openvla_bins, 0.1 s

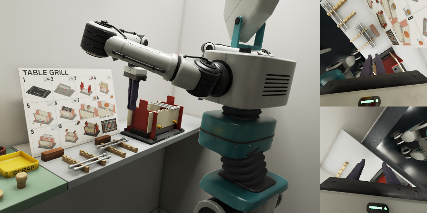R 219 -54 1369, -12 97 22, -8 21 -97, 66. L -118 1 1037, -12 97 21, -47 -25 85, 14. Base. Camera 397, 12 -97 -21

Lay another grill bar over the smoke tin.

128 128 128 128 128 128 131 122 138 123 130 114 125 28 128 128 128
